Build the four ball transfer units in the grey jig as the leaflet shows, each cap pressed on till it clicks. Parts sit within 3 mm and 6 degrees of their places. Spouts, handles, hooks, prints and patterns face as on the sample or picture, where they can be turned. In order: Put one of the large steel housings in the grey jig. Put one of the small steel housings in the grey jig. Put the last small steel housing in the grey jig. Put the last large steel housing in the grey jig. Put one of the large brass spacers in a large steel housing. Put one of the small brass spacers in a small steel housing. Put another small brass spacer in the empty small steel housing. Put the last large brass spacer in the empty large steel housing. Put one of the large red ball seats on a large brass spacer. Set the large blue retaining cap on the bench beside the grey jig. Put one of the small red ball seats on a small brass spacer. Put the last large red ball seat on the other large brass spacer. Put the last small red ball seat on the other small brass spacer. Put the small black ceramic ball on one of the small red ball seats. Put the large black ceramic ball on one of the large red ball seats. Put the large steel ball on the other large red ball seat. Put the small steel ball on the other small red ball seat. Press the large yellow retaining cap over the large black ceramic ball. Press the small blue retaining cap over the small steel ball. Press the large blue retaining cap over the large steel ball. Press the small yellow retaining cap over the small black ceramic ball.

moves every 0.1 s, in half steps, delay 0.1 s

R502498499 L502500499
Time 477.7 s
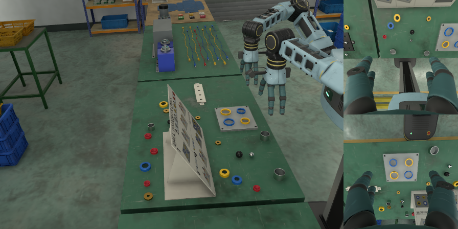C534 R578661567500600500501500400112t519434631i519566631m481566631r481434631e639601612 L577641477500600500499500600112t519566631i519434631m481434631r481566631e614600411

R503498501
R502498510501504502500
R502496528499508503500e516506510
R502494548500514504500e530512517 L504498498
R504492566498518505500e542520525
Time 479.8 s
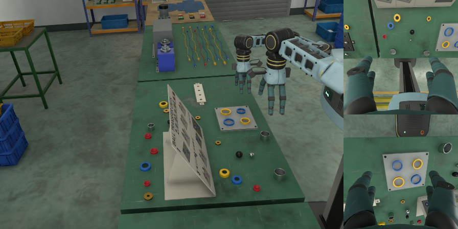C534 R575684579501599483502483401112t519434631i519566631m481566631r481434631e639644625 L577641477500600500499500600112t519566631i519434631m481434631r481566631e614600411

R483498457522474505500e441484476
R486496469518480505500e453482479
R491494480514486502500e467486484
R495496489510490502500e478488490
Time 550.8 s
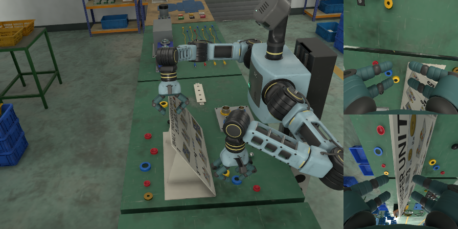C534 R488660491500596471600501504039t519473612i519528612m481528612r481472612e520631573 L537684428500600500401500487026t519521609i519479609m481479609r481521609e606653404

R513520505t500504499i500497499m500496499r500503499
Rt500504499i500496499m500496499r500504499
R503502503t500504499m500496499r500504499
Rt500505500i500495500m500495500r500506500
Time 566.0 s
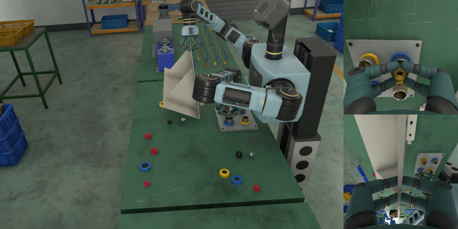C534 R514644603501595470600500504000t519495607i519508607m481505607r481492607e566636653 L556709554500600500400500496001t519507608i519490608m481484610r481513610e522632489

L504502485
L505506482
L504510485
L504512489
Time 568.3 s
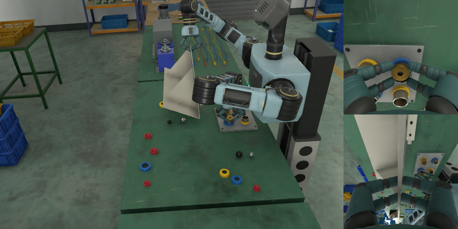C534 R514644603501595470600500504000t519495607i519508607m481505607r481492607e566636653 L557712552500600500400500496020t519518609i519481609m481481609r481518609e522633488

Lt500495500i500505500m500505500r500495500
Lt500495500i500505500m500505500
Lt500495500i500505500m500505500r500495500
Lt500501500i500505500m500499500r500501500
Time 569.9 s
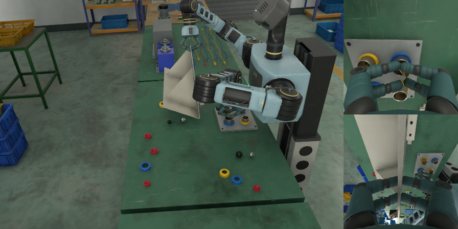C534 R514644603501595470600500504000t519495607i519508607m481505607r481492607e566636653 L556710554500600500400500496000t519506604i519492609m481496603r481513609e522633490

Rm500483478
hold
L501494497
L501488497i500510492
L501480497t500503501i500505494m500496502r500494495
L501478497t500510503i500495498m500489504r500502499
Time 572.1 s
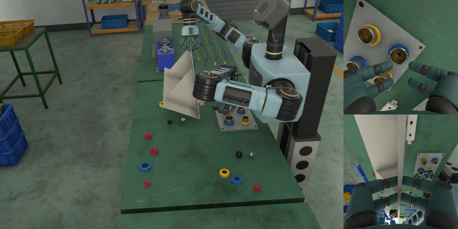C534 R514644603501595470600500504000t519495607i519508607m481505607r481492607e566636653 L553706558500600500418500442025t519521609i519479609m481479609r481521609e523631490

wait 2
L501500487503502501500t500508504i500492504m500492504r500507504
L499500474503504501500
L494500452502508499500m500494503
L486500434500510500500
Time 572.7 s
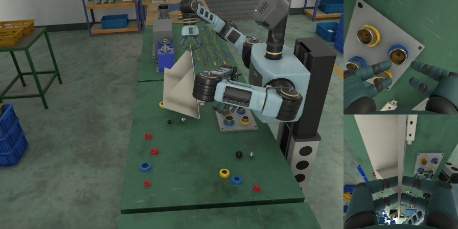C534 R514644603501595470600500504000t519495607i519508607m481505607r481492607e566636653 L552706556500600501418500443036t518526612i519474611m481474612r481525611e522631489

L467502418500512500500
L449502407498512501500
L428504409498512501500r500501500
L412504417498514501500
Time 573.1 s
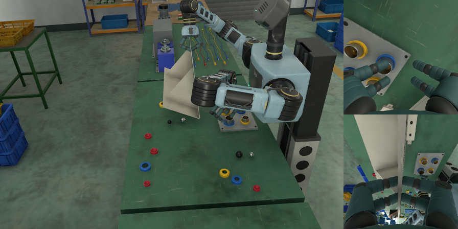C534 R514644603501595470600501504000t519495607i519508607m481505607r481492607e566636653 L547706545500600501414500448041t519529613i519472613m481472613r481528613e520629476

L400504429498514501500
L393502438498514501500
L387502450498512501500
L384502458500512500500
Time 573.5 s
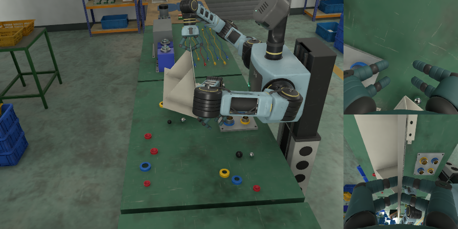C534 R514644603501595470600501504000t519495607i519508607m481505607r481492607e566636653 L532707532500600501411500455041t519529613i519472613m481472613r481529613e520629460

L382502461500512500500
L381502464500512500500
L381502466499512503500
L380502467499514503500
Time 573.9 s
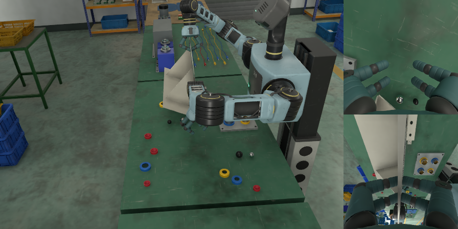C534 R514644603501595470600501504000t519495607i519508607m481505607r481492607e566636653 L512708526501600501408501462041t519529613i519472613m481472613r481529613e522631452

L380502467499514503500
L380504467501514502500
L382506468501512502500
L382510468501512502500
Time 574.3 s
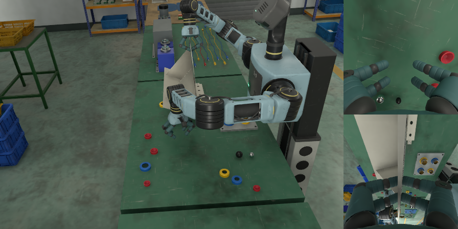C534 R514644603501596470600501504000t519495607i519508607m481505607r481492607e566636653 L492708520501600500405501469041t519529613i519472613m481472613r481529613e521634452

L388514470499512503500
L400520473499512503500
L420526479500514504500
L445532485502512504500
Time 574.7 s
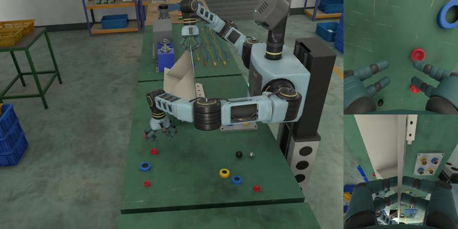C534 R514644603501596470600501504000t519495607i519508607m481505607r481492607e566636653 L473711515501600500403501476041t519529613i519472613m481472613r481529613e520638457

L470530492502510504500
L488524497501508502500
L497514499
hold
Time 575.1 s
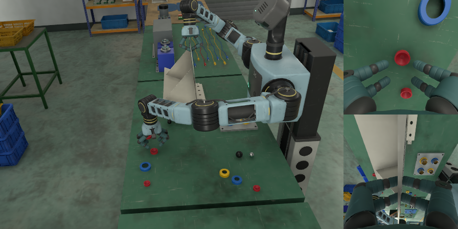C534 R514644603501596470600500504000t519495607i519508607m481505607r481492607e566636653 L465716514501600501402501483041t519529613i519472613m481472613r481529613e519643461

L502502499
hold
hold
hold
L501508497499500503500
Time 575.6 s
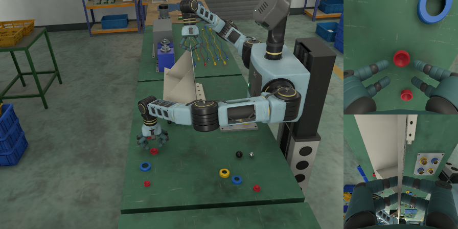C534 R514644603501595470600500504000t519495607i519508607m481505607r481492607e566636653 L465717514500600501401500484041t519529613i519472613m481472613r481529613e519643462

L501516497
L501524497
L502526499t500497497i500503497m500502497r500497497
L502524499
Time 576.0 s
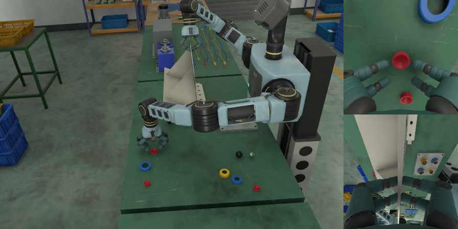C534 R514644603501595470600500504000t519495607i519508607m481505607r481492607e566636653 L465720514499600500401499484041t519529613i519472613m481472613r481528613e519644462

L502516499m500503497
L501508497t500497498i500503498m500503498r500497498
Lt500500499i500501500m500501500r500499500
Lt500498499i500504499m500504499r500496499
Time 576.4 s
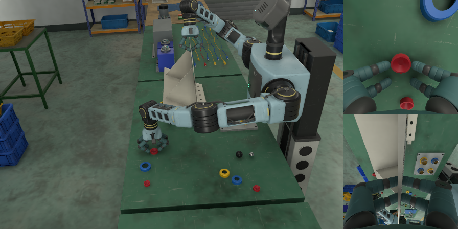C534 R514644603501595470600500504000t519495607i519508607m481505607r481492607e566636653 L464723514499600500401499484033t519525610i519475610m481475609r481525610e519646463

Lt500495497i500508496m500508496r500492496
Lt500492496i500511494m500511494r500489494
Lt500494497i500509495
Rm500483477r500513492 Lm500504499r500496499
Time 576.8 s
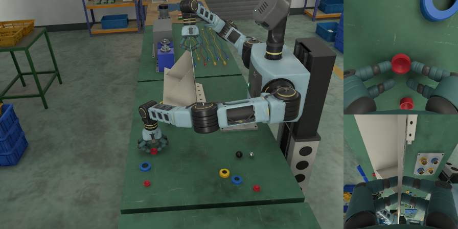C534 R514644603501595470600500504000t519495607i519508607m481505607r481492607e566636653 L464723514499600500401499484029t519523608i519478609m481484605r481517606e519646463

Lt500496499i500506498m500499502r500501502
Lt500497499i500505498m500496503r500504503
Lt500498500i500503499m500496503
Lm500496502r500504502
Lt500499499i500503499r500503501
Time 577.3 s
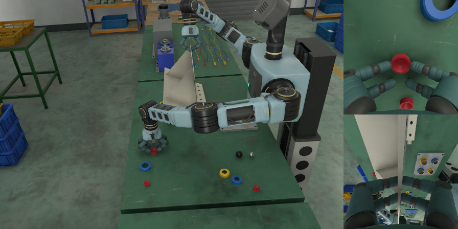C534 R514644603501595470600500504000t519495607i519508607m481505607r481492607e566636653 L464723514499600500401499484030t519523609i519477609m481483607r481517607e519646463

L504492498t500499499i500502499m500497501r500503501
L504482498499500498500
L506464499499502498500
L511446500
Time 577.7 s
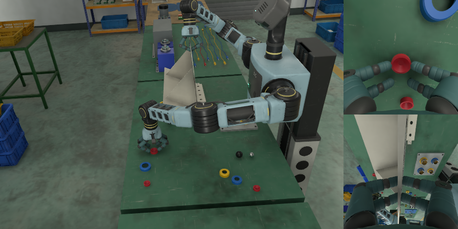C534 R514644603501595470600500504000t519495607i519508607m481505607r481492607e566636653 L465722514500600500401500484031t519524609i519477609m481480608r481520608e519646463

Re497498499 L531430501500504500500e502454475
L560424506t500498499i500503499m500501500
L590428510500504500500r500499500
L613442513
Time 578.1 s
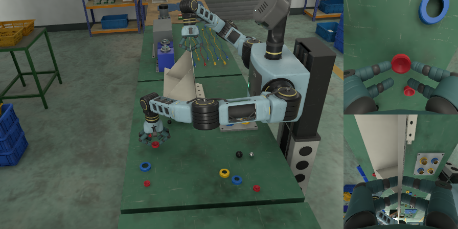C534 R514644603501595470600500504000t519495607i519508607m481505607r481492607e566636653 L468712514500600500401500485031t519524609i519477609m481479608r481521608e520639459

L629460514499504498500
L637476517
L642486517501504497500t500498500i500502499m500499500r500501500
L642494517
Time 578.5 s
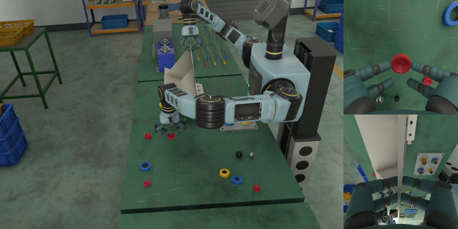C534 R514644603501595470600500504000t519495607i519508607m481505607r481492607e566636653 L488704517499600500401499487030t519524609i519477609m481480608r481520608e522632450

L642498517501504497500
L644500518e503486501
L643500521499504498500t500499499e499484512
L642500524m500499500e495484522
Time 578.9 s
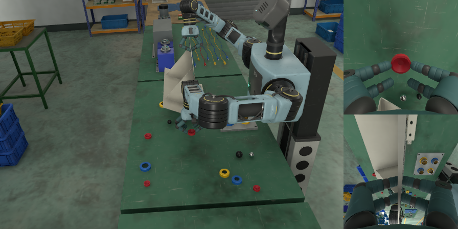C534 R514644603501595470600500504000t519495607i519508607m481505607r481492607e566636653 L511703520499600500401499489030t519523609i519477609m481479608r481521608e524629447

L640500529499504498500e489490540
L638500539e485492559
L631500553501504497500t500498499i500503499m500501500e483496584
L621500568501504497500m500502499r500499499
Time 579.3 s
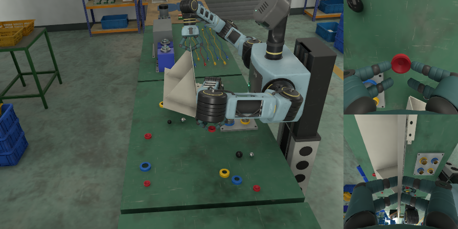C534 R514644603501595470600500504000t519495607i519508607m481505607r481492607e566636653 L533703525499600499400499491031t519524609i519477609m481479608r481521608e522627453

L601500588501504497500t500497499i500504498
L580502609501504497500
L555504618501504497500t500498499i500503499r500499500
L539506616r500500501
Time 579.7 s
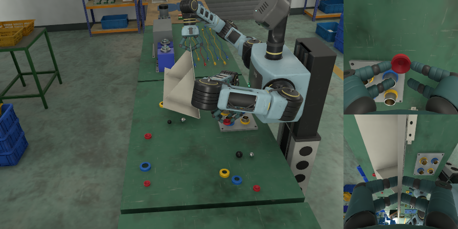C534 R514644603501596470600500504000t519495607i519508607m481505607r481492607e566636653 L552703541499600499400499494030t519523609i519477609m481480608r481520607e521628478

L526512600502504499500t500499500m500499501
L519520577i500502499r500501501
L511524550
L507524525503502501500
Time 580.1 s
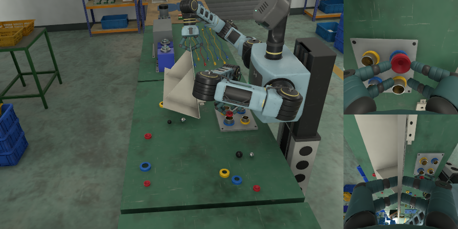C534 R514644603501596470600500504000t519495607i519508607m481505607r481492607e565636653 L556705556500600498400500495031t519524609i519477609m481480608r481520608e523630490

L504518509m500499500r500501500
hold
L502504499502500499500
L502502499
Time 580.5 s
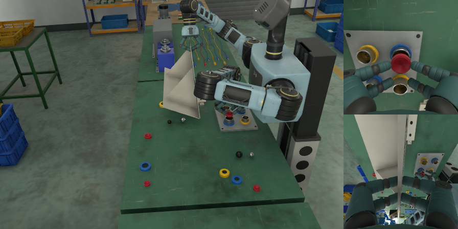C534 R514644603501596470600500504000t519495607i519508607m481505607r481492607e565636653 L556708559500600499400500496031t519524609i519477609m481479608r481521609e524632494

hold
hold
hold
L503506497
L503514497
